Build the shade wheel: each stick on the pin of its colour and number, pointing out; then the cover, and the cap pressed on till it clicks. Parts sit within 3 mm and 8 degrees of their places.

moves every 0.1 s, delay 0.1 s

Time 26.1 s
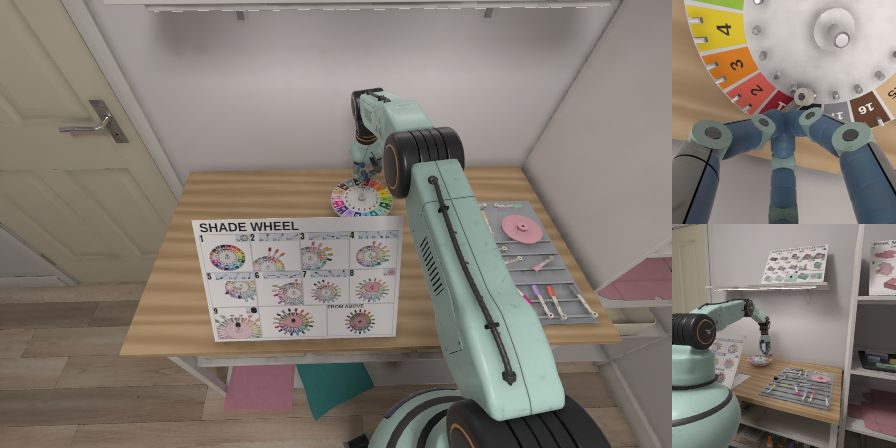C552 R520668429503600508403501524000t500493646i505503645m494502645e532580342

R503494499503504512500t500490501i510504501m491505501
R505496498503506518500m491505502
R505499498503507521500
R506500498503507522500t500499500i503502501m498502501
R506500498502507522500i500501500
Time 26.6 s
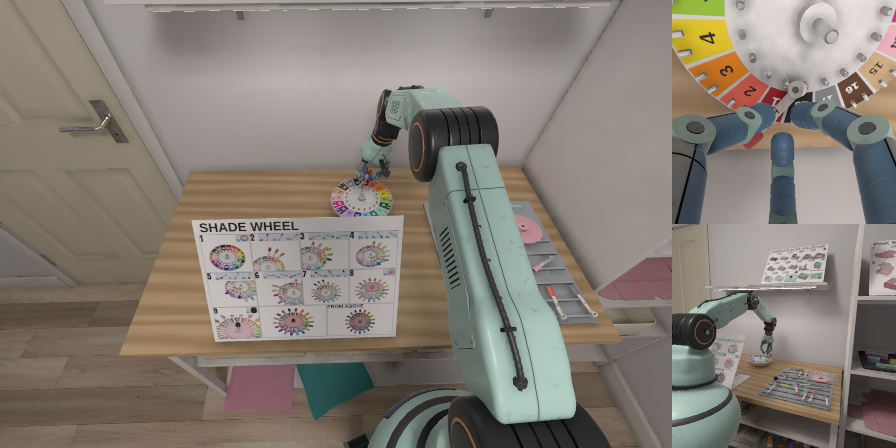C552 R521667429473595515411469534016t500484646i514507646m486507646e542570341

R505500499502506520500t500501500
R504501499501505517500
R503500499501504512500m501500500
R502500500501502508500
Rt500501500i499500500m501500500
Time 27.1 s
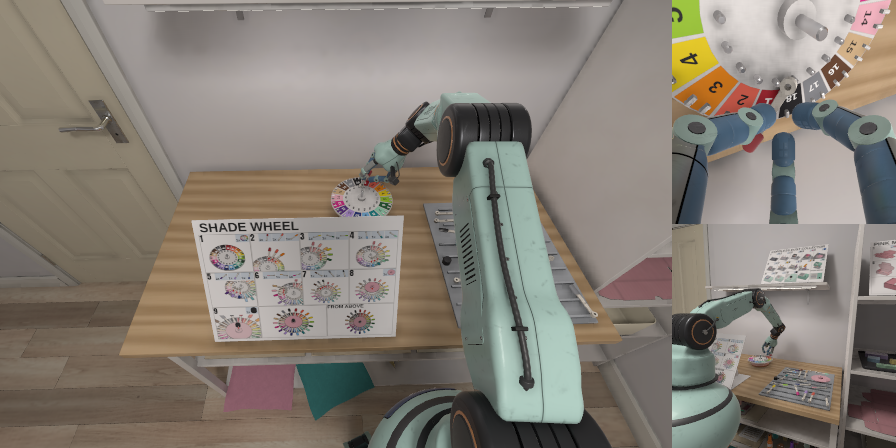C552 R523666429449584520426446540015t500485646i514508646m487507647e550570341

hold
hold
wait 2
R499503500
R498505500
R497509501500500501500
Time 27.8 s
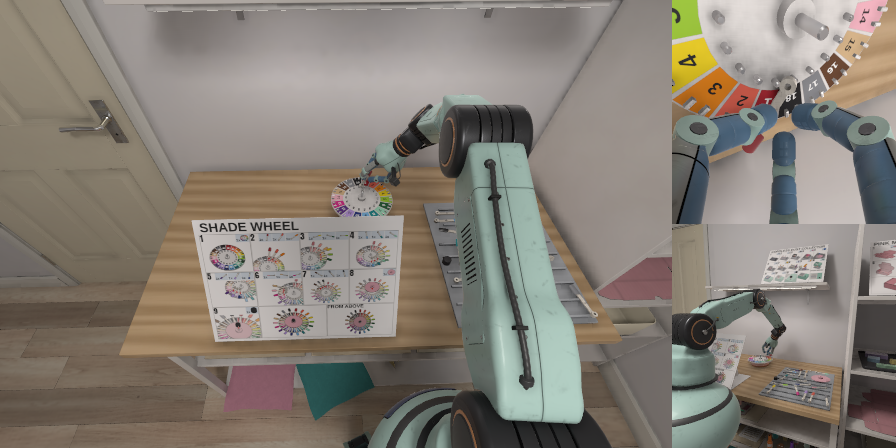C552 R522668429449584520427445540014t500486646i513508646m487507646e550571341

R497510502
R497509502
R497506502
hold
hold
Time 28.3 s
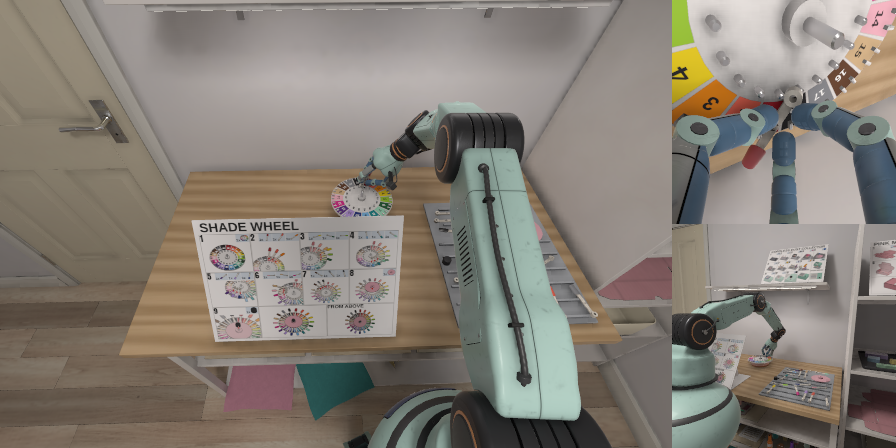C552 R521671430448583520427445540013t500487646i513508646m487507646e550574342

Rt500503501i496498500m504498500
hold
R500501500t500504500i496498500m504498500
Rt500505500i496497500m504497500
Rt500505500i496497500m504497500
Rt500505500i500499500m505497500
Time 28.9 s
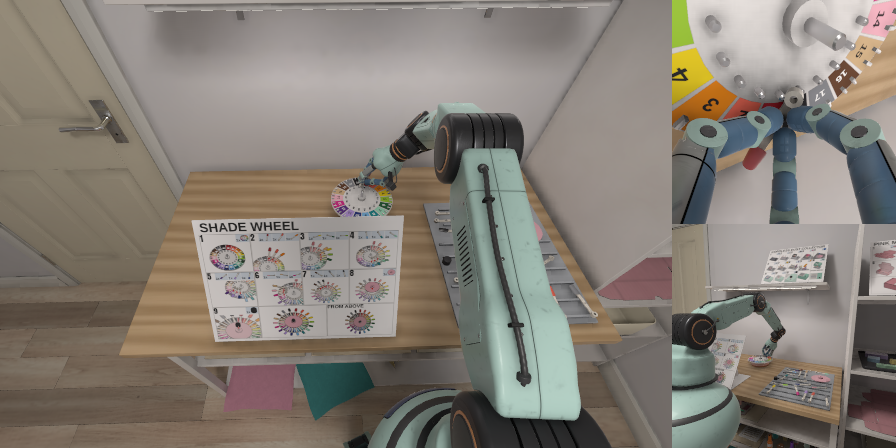C552 R521671430448583520427445540004t500492647i509506647m491506647e550574342

Rt500501499i498498498m502498498
Rt500506496i491494494m509494494
R499501500t500511493i484490490m515490489
Rt500514491i481488487m519488486
hold
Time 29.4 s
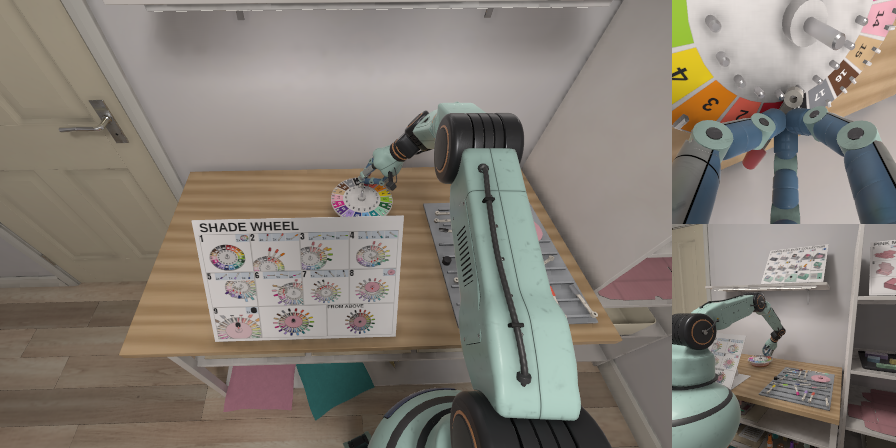C552 R521671430448583520427445540000t500494646i506505646m494505646e550574342

Rm517488487
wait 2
R500500500
R500498500
R500495500
R500492500
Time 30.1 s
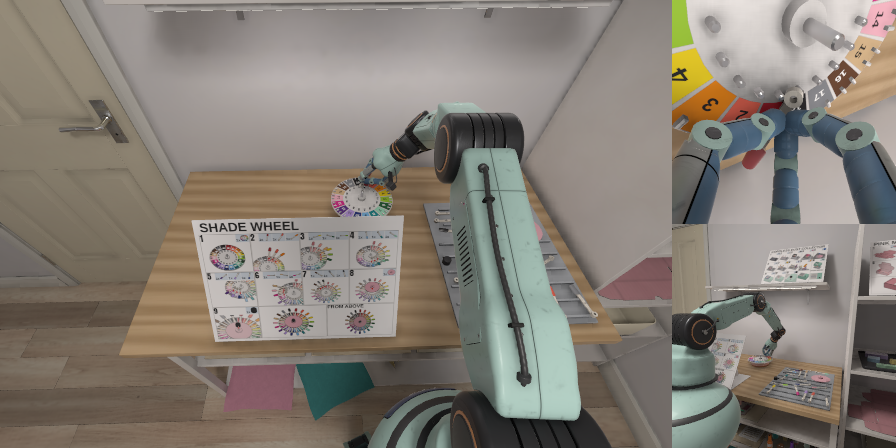C552 R521670429448583520427445540000t500493646i506505646m494505646e550574342

R500491500
hold
R500499500
hold
hold
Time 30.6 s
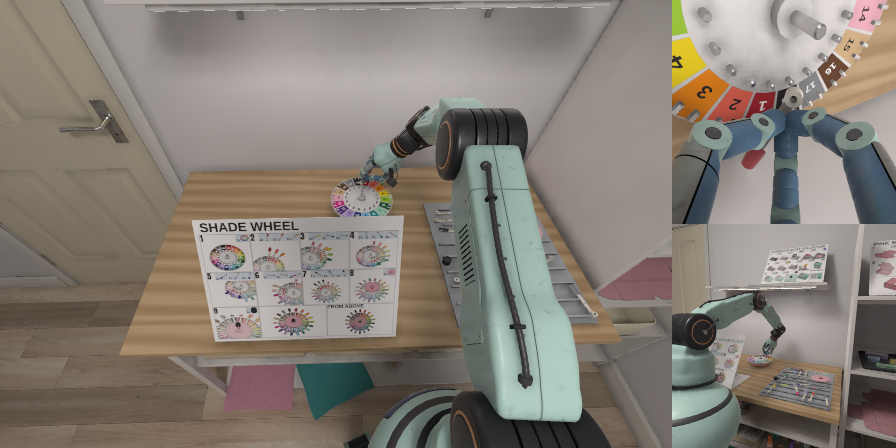C552 R521668429448583520427445540000t500493646i506505646m494505646e550572341

R499499500500499496500
R498499500499497489500
R496499501498493479500
R495500501497491471500
R495500501495490467500
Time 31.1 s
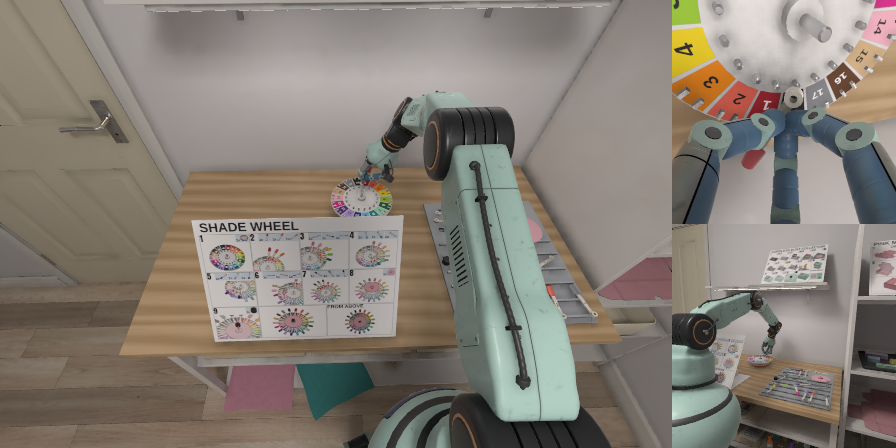C552 R520668429477597512409474532000t500493646i505505646m494505646e542572341

R495500502494490468500
R497501502495492475500
R499501501497495484500
R499501500499498492500
hold
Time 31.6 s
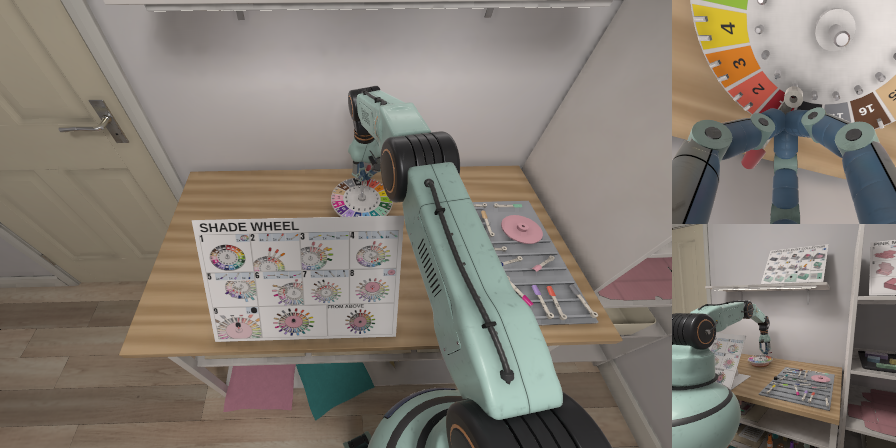C552 R520669430508600506403507523000t500493646i505505646m494505646e530585343

hold
hold
hold
R500502500499500500500
R500504500498500500500
R501504500
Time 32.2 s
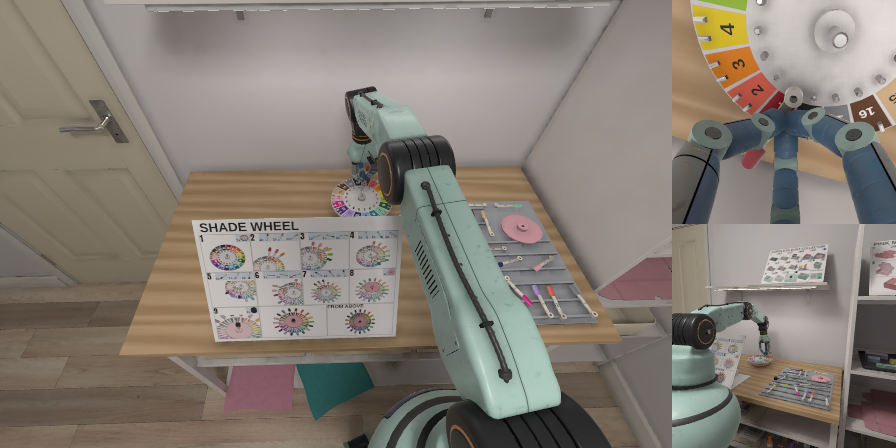C552 R520670429509600504403507522000t500493646i505505646m494505646e530587344

R501502500
R500502500
R499504500
R499505500
R500505500
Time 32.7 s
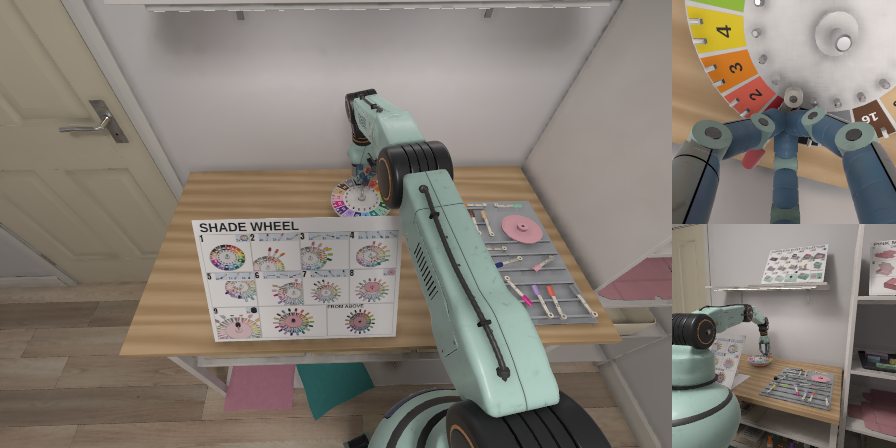C552 R520672429509600504403507522000t500493646i505505646m494505646e530589344

hold
R500501500
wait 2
Rt500513493i485490490m515490489
Rt500505496i494495495m507494494
Rt500496499i503500499m497500499
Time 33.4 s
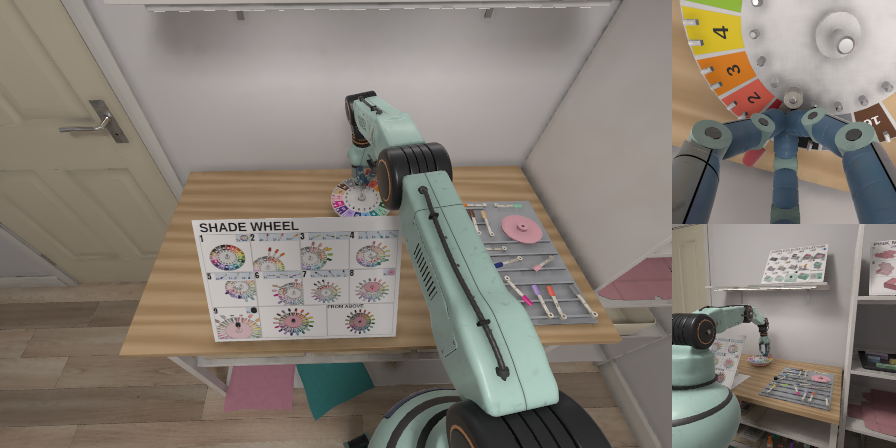C552 R520672430509600504403507522000t500493646i505505646m494505646e530589344

Rt500493501i507502501m494502501
hold
Rt500496501m496502501
hold
hold
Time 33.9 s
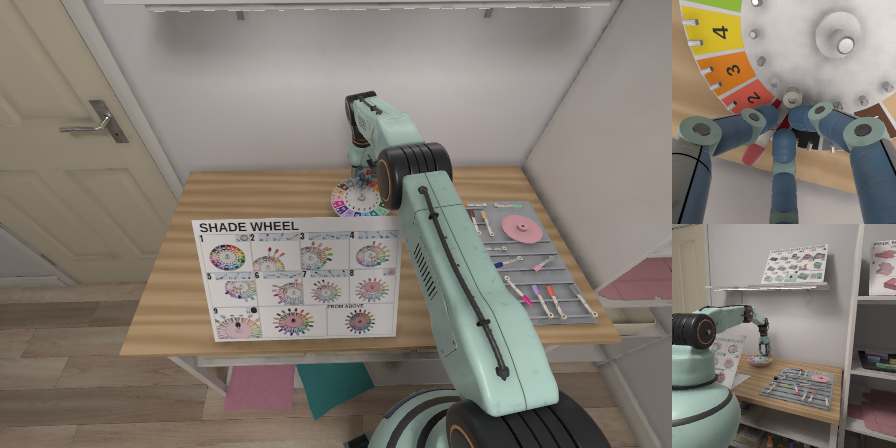C552 R520672430509600504403507522011t500486647i512507647m489507646e530589344

hold
R500494500
R502488498
R512484490500499500500
R523483480t500498500i502501500m498501500
R533483469500498500500
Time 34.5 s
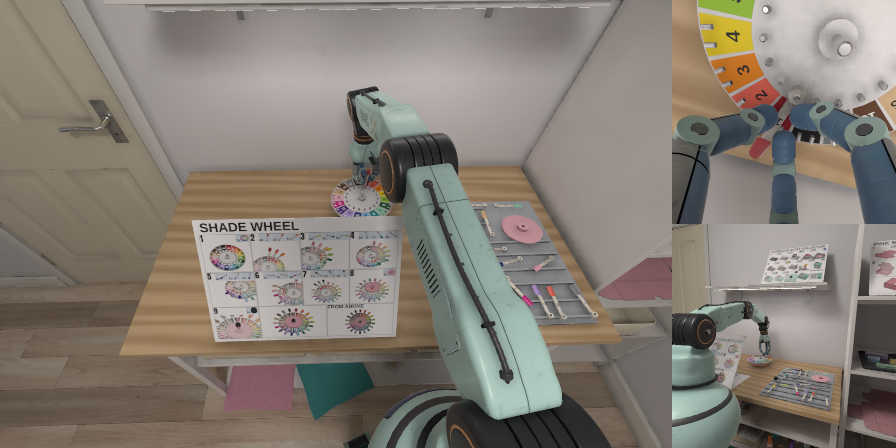C552 R523667427509600504403507522012t500486646i512507647m488507646e533575341

R541487461499497500500
R544490459
R546493458499498500500
R546494458499497500500
R546495458498497499500
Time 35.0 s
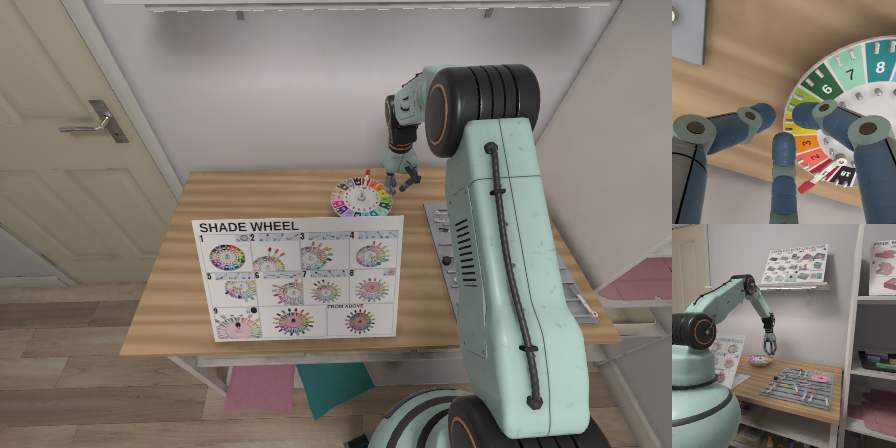C552 R546661406508600505402507518016t500484646i514508647m486508646e544548329

R546497458498498499500
R545498459499498500500
R546498458499498500500
R546499458499498499500
R545500458499497499500
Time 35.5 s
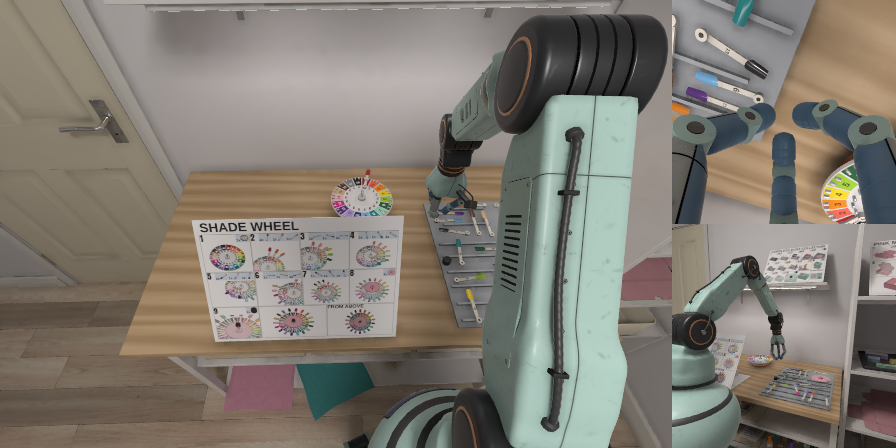C552 R574659381508600505401508513016t500484646i514508647m486508646e556535318

R545501459
R545502459498498500500
R546503458498497499500
R545505459499497499500
R545506459
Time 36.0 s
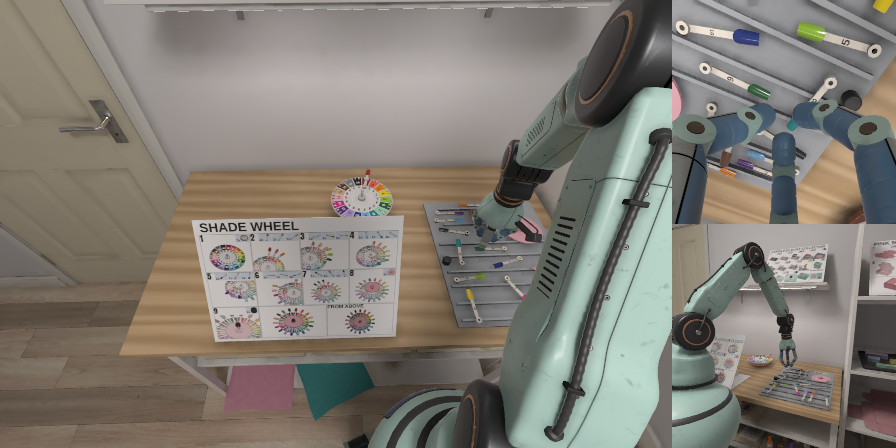C552 R600661358508600504401508507016t500484646i514508647m486508646e568529308

R545507459499498500500
R545509459499498500500
R545512460499498499500
R542515462499498499500
R536518467500498499500
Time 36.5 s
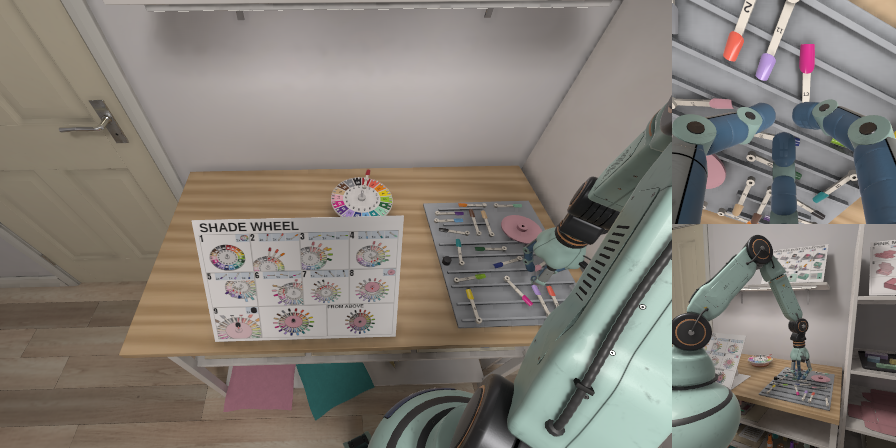C552 R624666335508600503400508504016t500484646i514508647m486508646e584531301

R528519475500498499500
R516516485
R508513493
R502507498
hold
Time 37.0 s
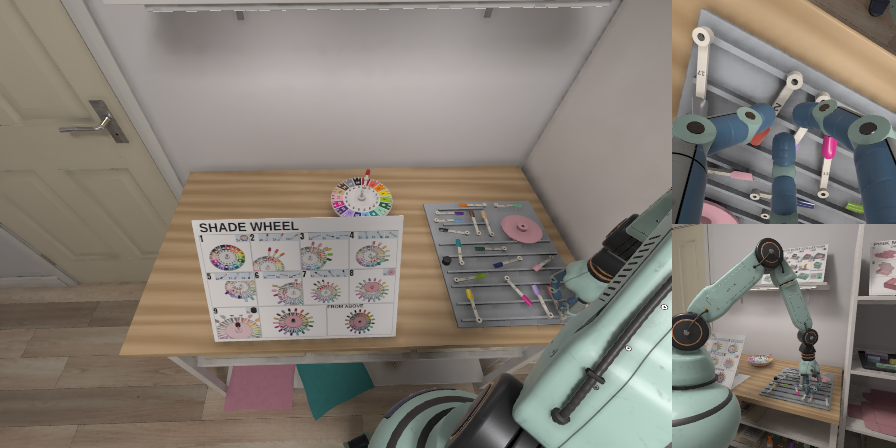C552 R633674328508600504400508502016t500484646i514508647m486508646e592535301

R500500500
hold
hold
hold
R500502500
R500505500
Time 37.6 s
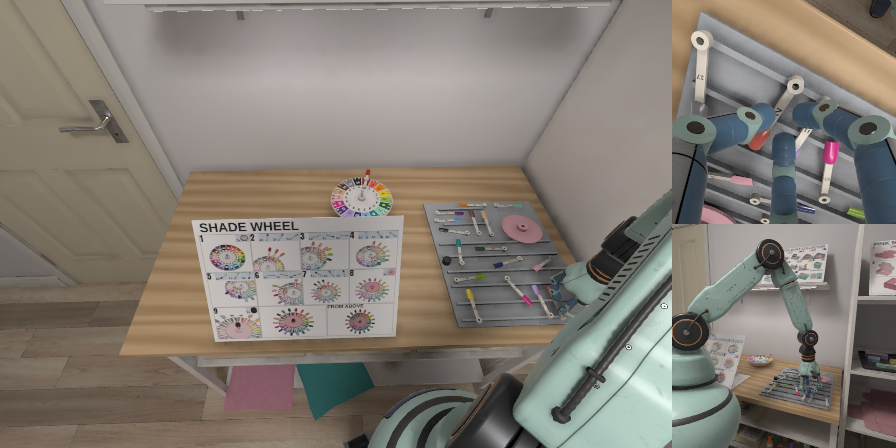C552 R633675328509600503400509502016t500484646i514508647m486508646e593536301

R500509500
R500512500
R500510500
R500506501
R500503500
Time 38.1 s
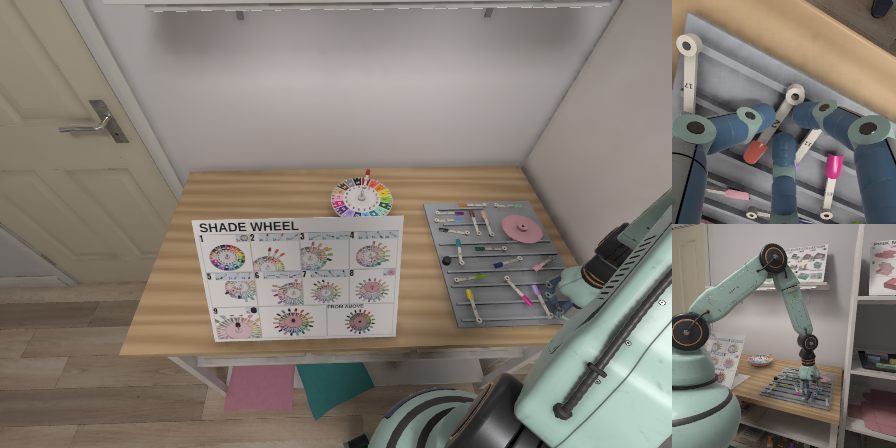C552 R633679328509600503400509502016t500484646i514508647m486508646e595539303

hold
hold
Rt500505500i495498500m504498500
hold
Rt500505500i495498500m504498500
Rt500505500i495497500m504497500
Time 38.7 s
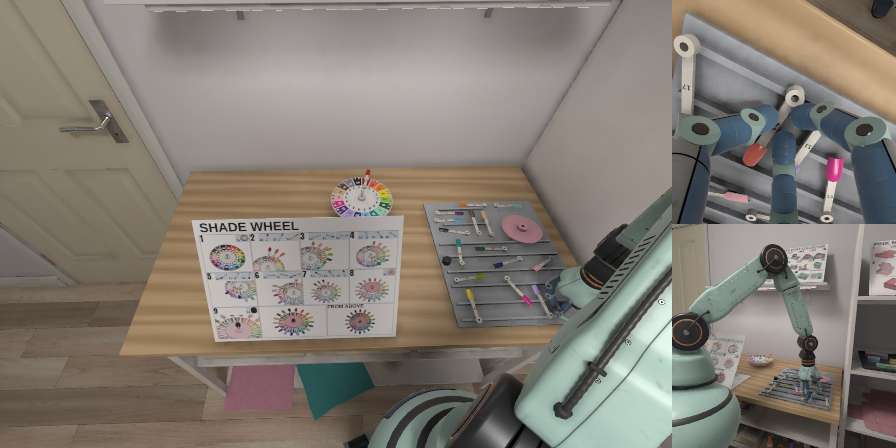C552 R633679328509600503400509502008t500488647i510506647m489506647e595539303

Rt500505500i495497500m504497500
Rt500505500i495497500m504497500
Rt500504500m505497500
R500501500t500510495i486492491m513492492
Rt500520487i474485479m525485480
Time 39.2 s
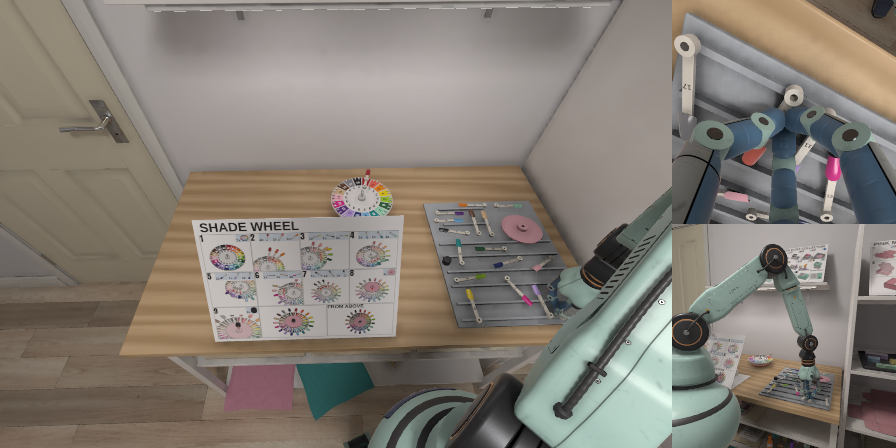C552 R633679328509600503400509502000t500493647i506504647m494504648e595539303

Rt500528480i466480468m533481468
Ri468480469
hold
Rt500527480m531480470
hold
R500500500
R500497500
R500493500
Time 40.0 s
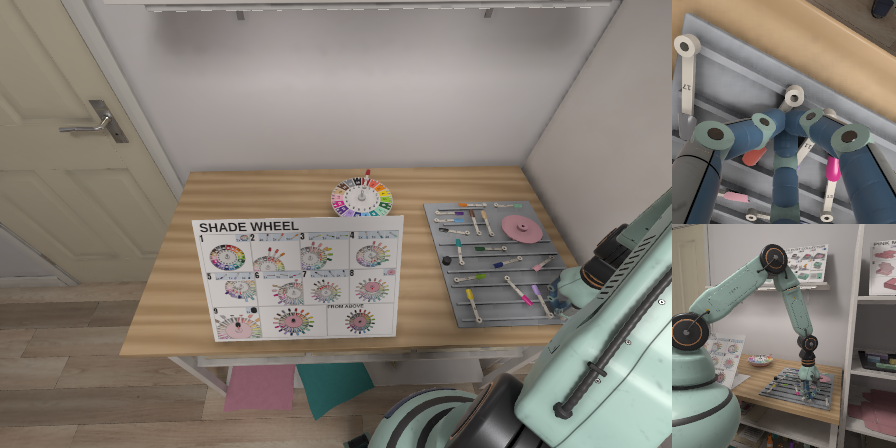C552 R633679328509600503400509502000t500493647i505505647m495505647e595539303

R500488500
R500486500
R500491500
R500497500
hold
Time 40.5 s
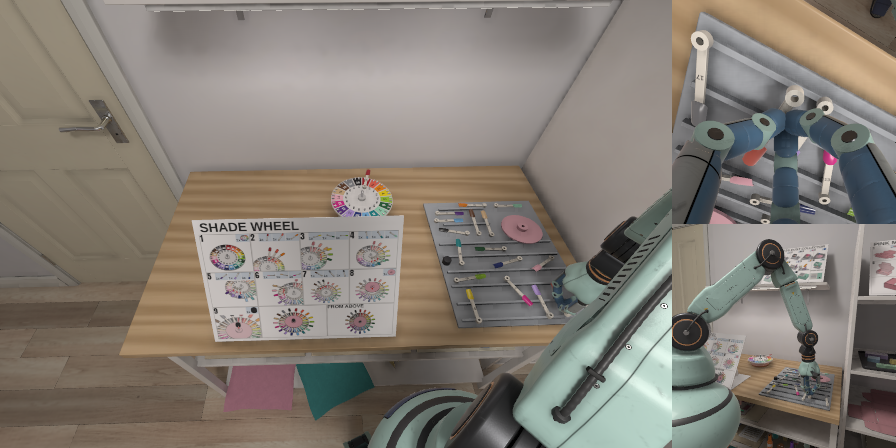C552 R633674328509600504400509502000t500494647i505505647m495505647e592535301

hold
R498494502
R495488505500501500500
R486484513500503500500
R476481522500504501500
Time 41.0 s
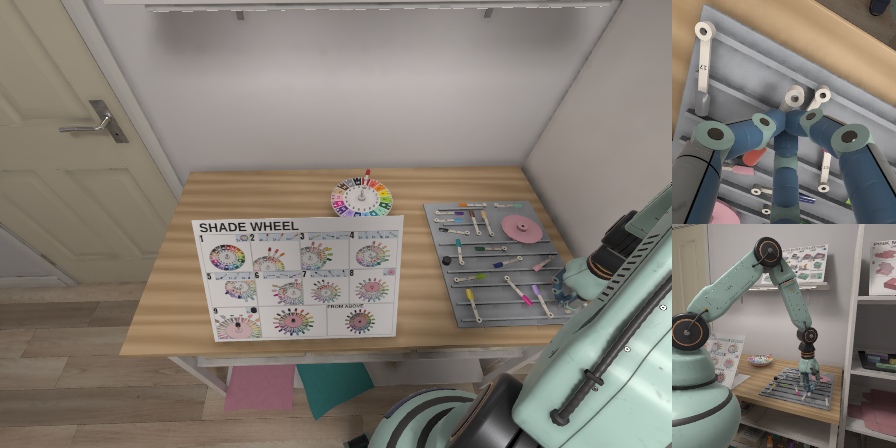C552 R628668332509600503400509505000t500494647i505505647m495505647e588532301

R466481532500505501500
R459483539500506500500
R456486542500506500500
R454489543500506501500
R454492544500507501500
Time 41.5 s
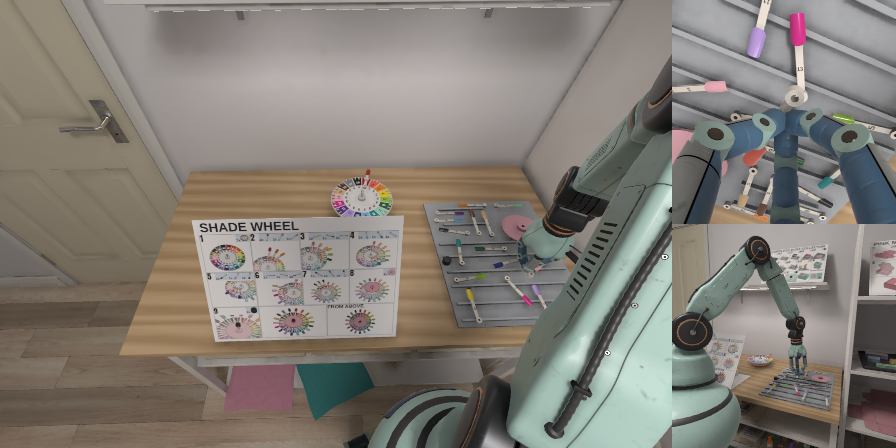C552 R607661351509600502401508515000t500494647i505505647m495505647e572529306

R454494544501507501500
R454496543501507501500
R453497544501507501500
R454499544501507501500
R453500545501507501500
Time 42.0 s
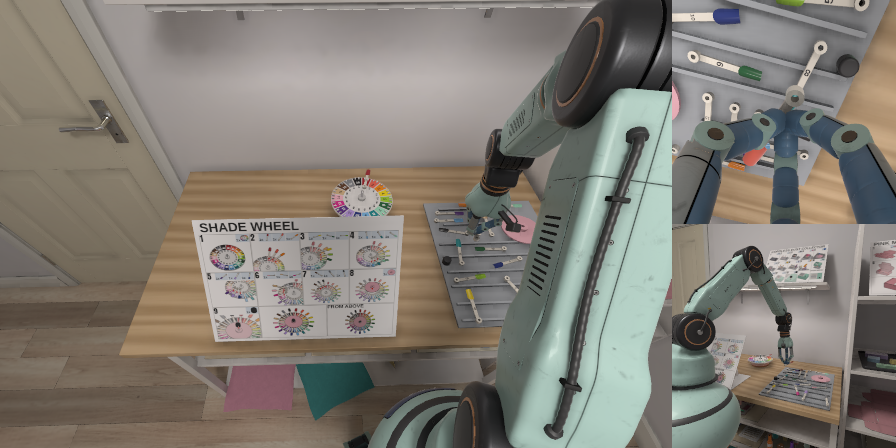C552 R582659376509600502404508528000t500494647i505505647m495505647e559534316

R453501544500507501500
R454501544501507501500
R454503544501507501500
R454504543501507501500
R453505545501507501500
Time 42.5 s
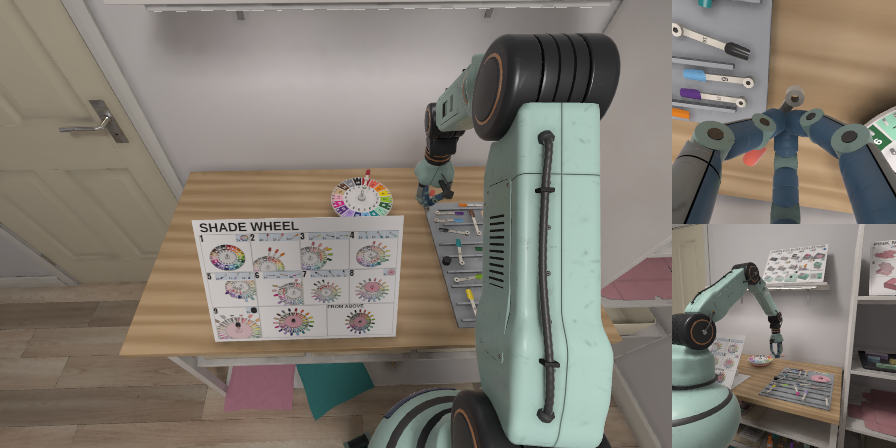C552 R553660402508600500410507542000t500494647i505505647m495505647e547546328

R454506545501506501500
R454509544501506500500
R455511542501507500500
R462513536501506501500
R471514530501504501500
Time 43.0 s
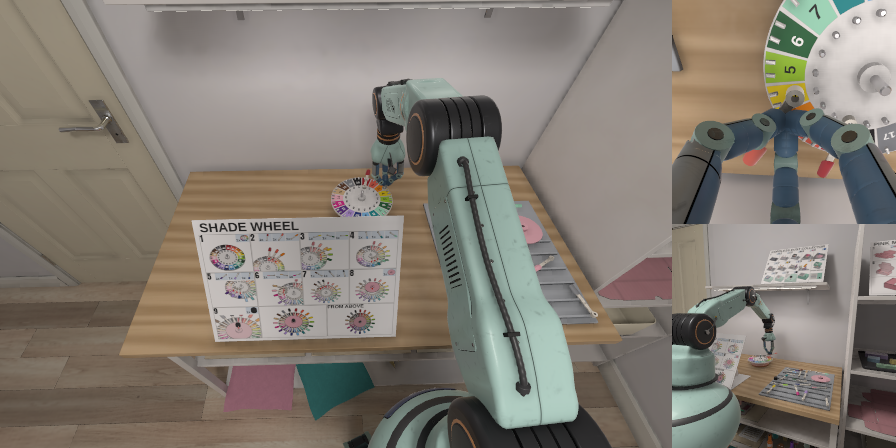C552 R531665422508600499415507552000t500494647i505505647m495505647e536573341

R481513519501503500500
R490511510
R497506504
R500502501501500501500
hold
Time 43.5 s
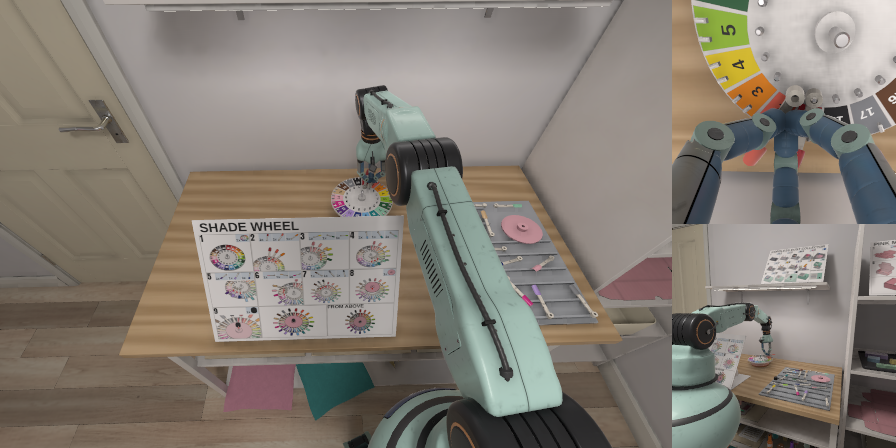C552 R525669428507600500416506554000t500494647i505505647m495505647e533586344

hold
R501502501500500501500
R501503501501500503500
R501503500
R501502500
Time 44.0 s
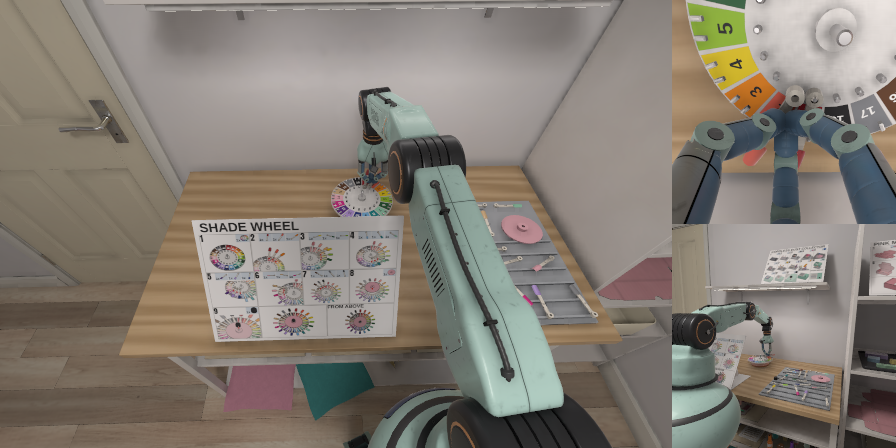C552 R526670428504600501416503554000t500494647i505505647m495505647e534585344

R500503500
R500504500
R500505500
R500505500
hold
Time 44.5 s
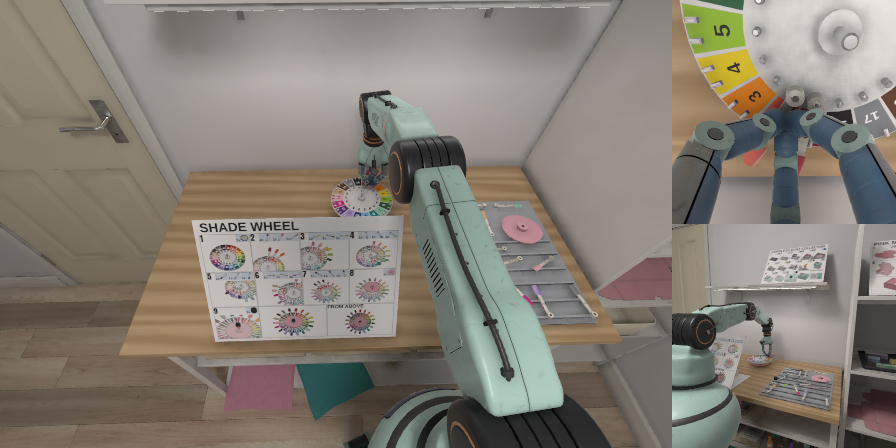C552 R526672428504600501416503554000t500494647i505505647m495505647e534587344

R500501500
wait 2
Rt500524483i471481473m528482473
Rt500512491i484488486m516489486
Rt500498498i501498497m500498497
Rt500493500i507502500m493502500
Rt500492501
hold
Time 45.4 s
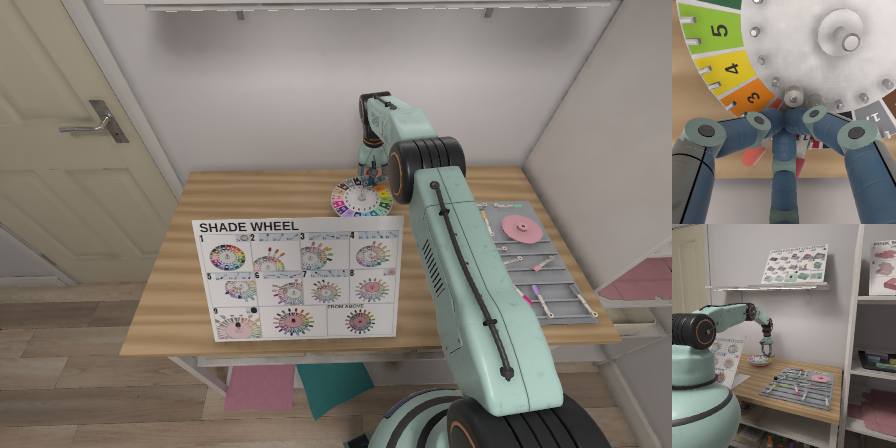C552 R526672428504600501416503554008t500487646i510506646m490506646e534587344

Rt500497501
Rt500501500i503501500
Rt500501500i503502501m497502501
Ri504502501m496502502
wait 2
R500495500i504502502m495501502
R502490500500503500500
R510487499500514500500i501500501m499500500
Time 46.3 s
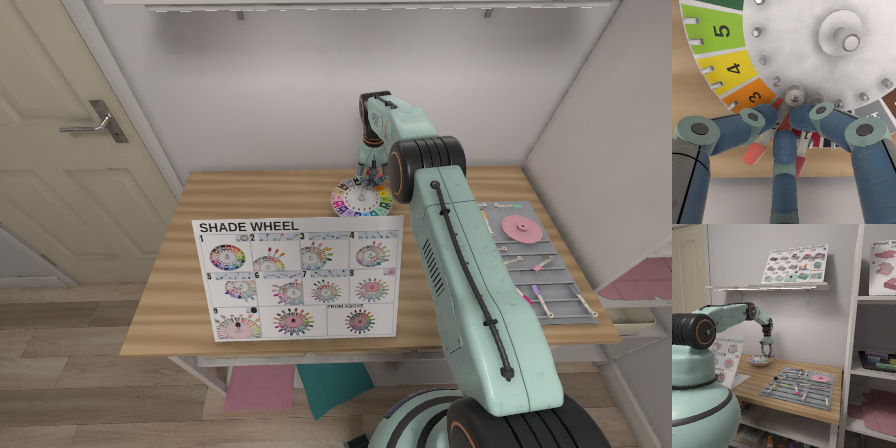C552 R526671428504600501416503555014t500486647i513508647m487507647e534585344

R519487496501526500500t500498500i500500499m500501499
R526489495503537501500
R530491494503544501500
R532494494503546501500
R532495494503547501500
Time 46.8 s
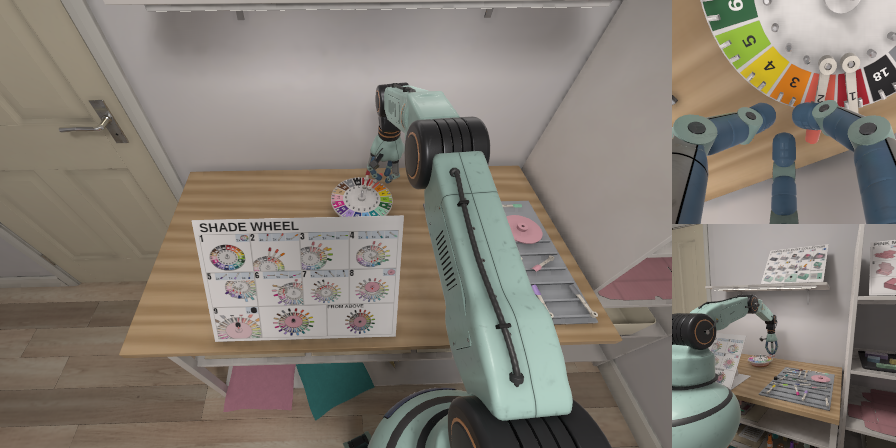C552 R538665426504600502464500593016t500484647i514508646m486508647e542574342

R534496493503548502500
R533497494503548502500
R533498494502548502500
R532498494502547502500
R533499494503548502500
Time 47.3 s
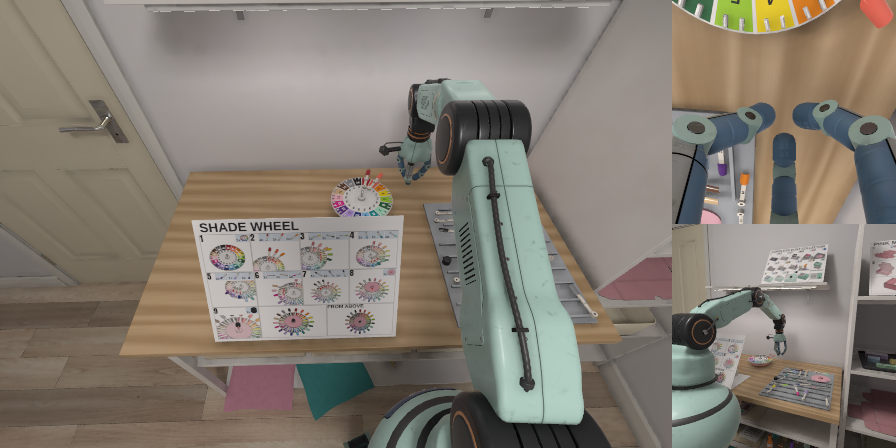C552 R558663422502600504560496580016t500484647i514508646m486508647e551567339

R533499494503548502500
R533500493502548502500
R534501493502549502500
R533502494502547503500
R532502494502547503500
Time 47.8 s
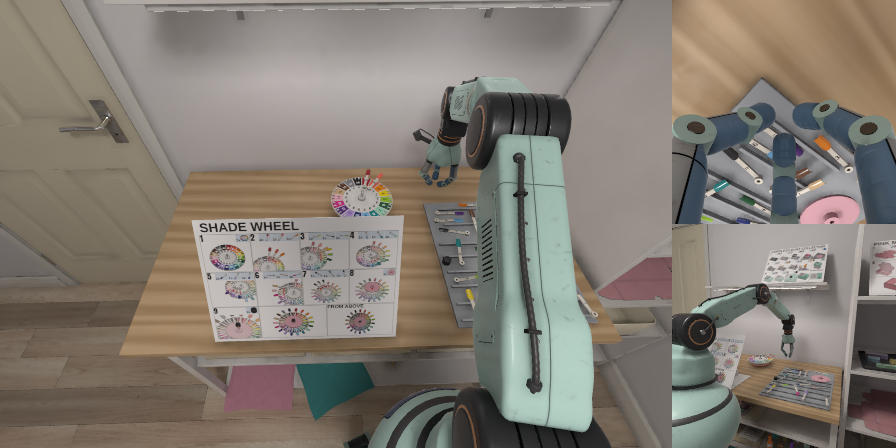C552 R575663419502600505600497509016t500484647i514508646m486508647e561564337

R533504494502548503500
R533505494502548503500
R533507494502548503500
R532508494502548503500
R532510494501548504500
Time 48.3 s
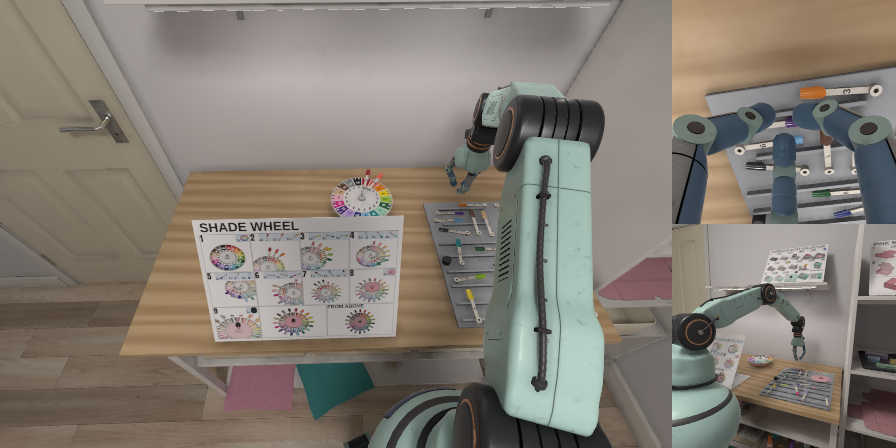C552 R593666416501600507568505427016t500484647i514508646m486508647e570566336

R532512494501546504500
R528515495501539503500
R521517496501531502500
R514516498501521501500
R506512499501510500500
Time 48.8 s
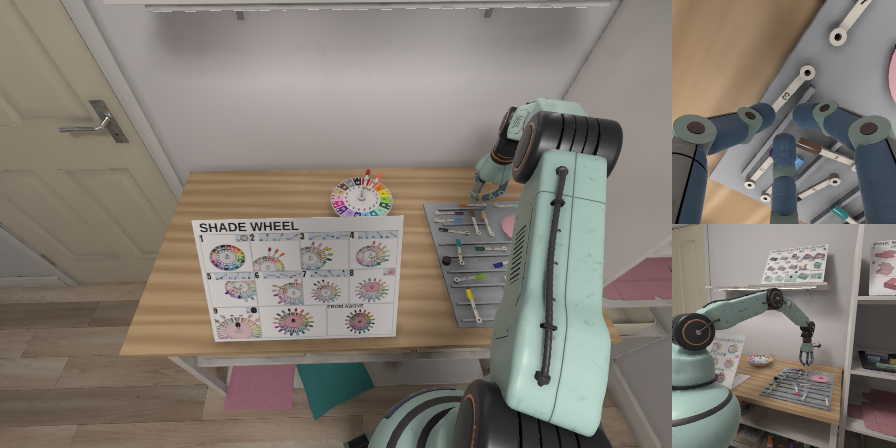C552 R608675413500600508498508400016t500484647i514508646m486508647e578573336

R502506499
hold
hold
R500500500
Rt500499500i501501500m499500500
R501500500499496500500
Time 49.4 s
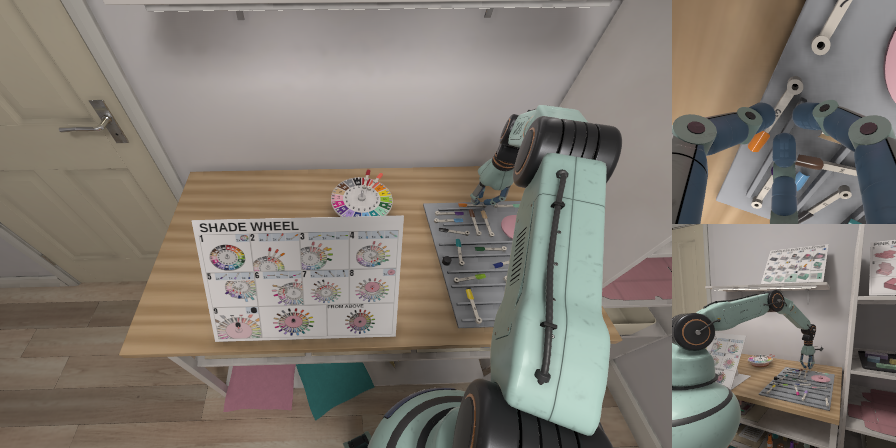C552 R609676413501600509495509401016t500484647i514508646m486508647e578573336

R502500501499491500500
R503500501499483499500
R504500501498476499500
R505500501497468498500
R507500501497462498500
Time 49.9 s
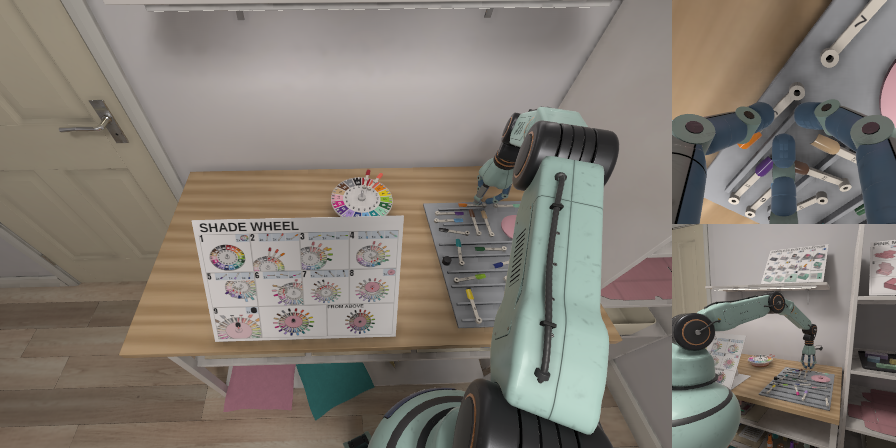C552 R611676413500600506526506404018t500483647i515509646m485508647e580577337

R507502501497460499500
R507503502497461499500
R506505502497466500500
R504506501498473500500
R502506501499483500500
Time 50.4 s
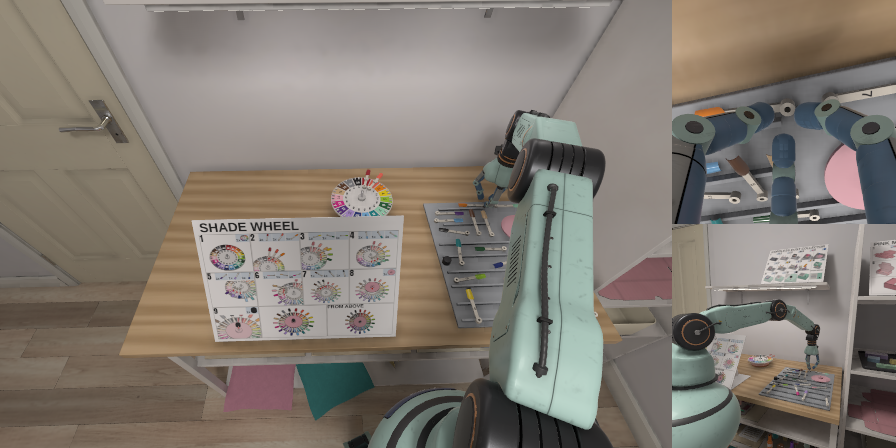C552 R614678414499600501582501443018t500483647i515509646m485508647e582587338

R501505500499492500500
R501505500500497500500
R500506500
R500505500
hold
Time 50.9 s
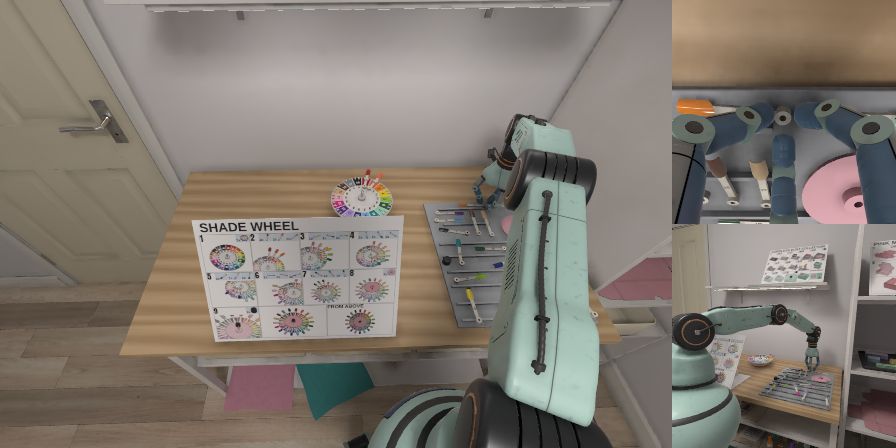C552 R614681414499600500589500454018t500483647i515509646m485508647e582590338

R500501500
Rt500505500i496497500m504498500
R500500500
Rt500505500m505498500
Rt500505500i496498500m505497500
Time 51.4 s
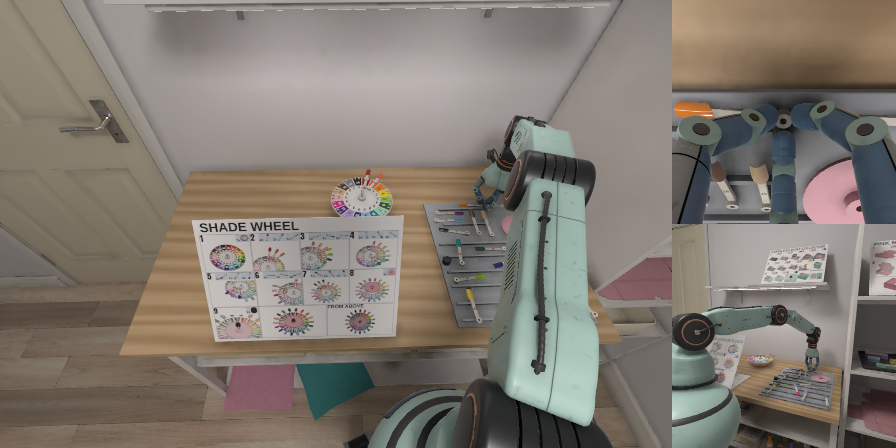C552 R614681414499600500588501453010t500488647i511506647m488507647e582590338

Rt500505500i496498500m505497500
Rt500500499i496498500m505497500
Rt500499500i495497500m500500499
Rt500504498i497498498m504497497
Rt500508497i493496495m508495495
hold
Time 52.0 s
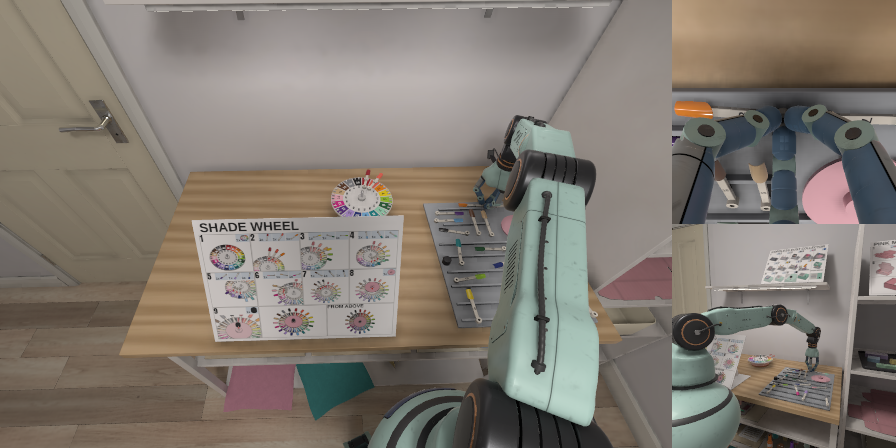C552 R615681414499600500588500453000t500492646i507504646m493504646e582590338

Rm507496496
Rt500506497i493496495m508495495
Ri492495495m509494495
Rt500507496i491495494m510494494
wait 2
R499501501t500498501i501500500m500499500
R497501502t500502499i496498498m504497498
R495501502t500505497i492495495m508495495
R494501502t500507496i490494494m510493494
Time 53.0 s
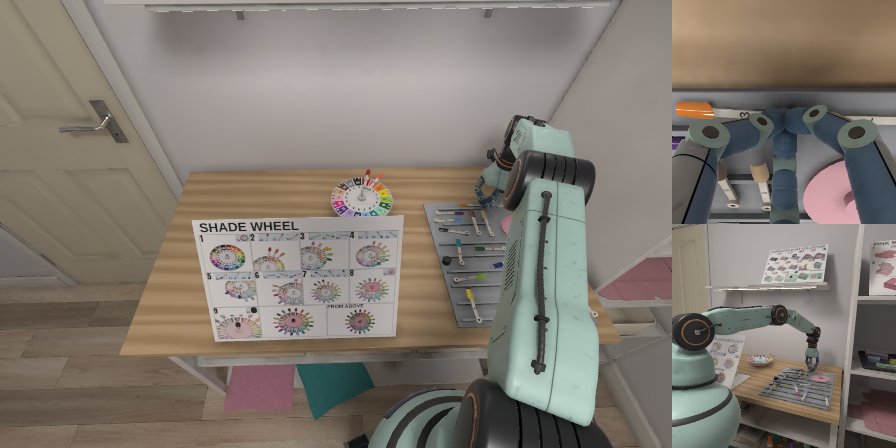C552 R614681414499600500588500453000t500493645i507504646m494505646e582589339

R493501503
R493501503
R494501502t500505498i492496496m508495496
R494501502t500506497i491495495m509494494
R493500502i490495494
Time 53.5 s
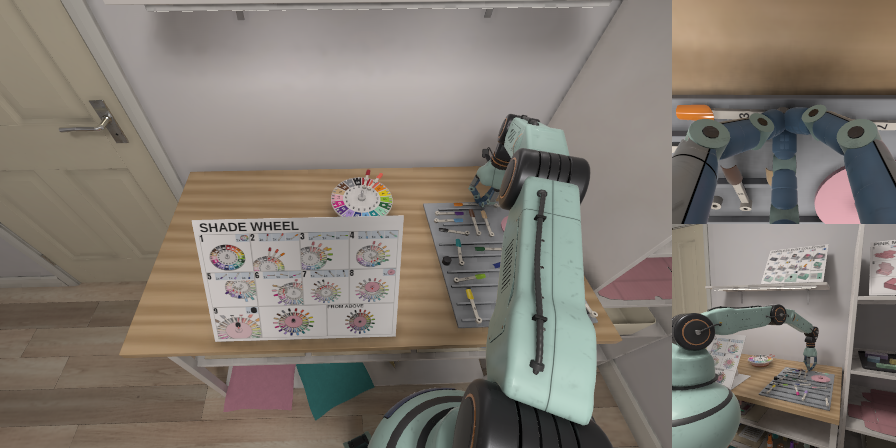C552 R610681415500600500588500453000t500493645i507504646m494504646e580589339

R493500503
R494500503t500505497i492496495m508495495
Rt500504498i494497496m506496496
hold
hold
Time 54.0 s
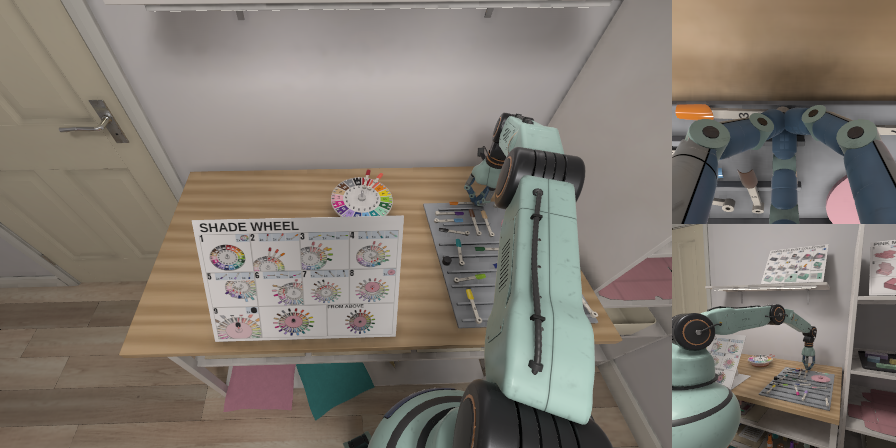C552 R608681416499600500588501453000t500493645i507504645m494504646e579589340

hold
Rt500504498i494497497
Rt500501499i497498498m503498498
Rt500496500i502501500m497501500
Rt500493501i505503501m494503501
Rt500493501i506504501m494503501
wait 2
R500497500
